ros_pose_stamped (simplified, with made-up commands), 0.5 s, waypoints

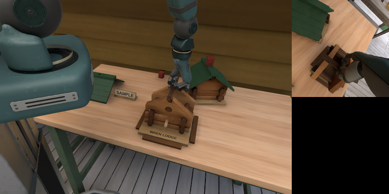R 441 106 1007, -43 42 -80, 57 -55 -60, 0, tips 19 52 118, 23 70 98, 5 40 64. Base. Camera 132 -428 1375, 30 76 -57, 93 -35 2
pose: {position: {x: 0.4408, y: 0.1063, z: 1.0068}, orientation: {x: -0.873, y: -0.371, z: 0.124, w: 0.292}}
gripper: {position: 0.0000}
thumb: {thumb_x: 0.0186, thumb_y: 0.0523, thumb_z: 0.1185}
index: {index_x: 0.0232, index_y: 0.0700, index_z: 0.0982}
middle: {middle_x: 0.0051, middle_y: 0.0402, middle_z: 0.0637}
base: {forward: 0.0000, left: 0.0000, turn_left: 0.000}

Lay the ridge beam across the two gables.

pose: {position: {x: 0.4379, y: 0.1051, z: 1.0031}, orientation: {x: -0.873, y: -0.371, z: 0.124, w: 0.292}}
thumb: {thumb_x: 0.0208, thumb_y: 0.0600, thumb_z: 0.1142}
index: {index_x: 0.0231, index_y: 0.0692, index_z: 0.0991}
middle: {middle_x: 0.0051, middle_y: 0.0401, middle_z: 0.0637}
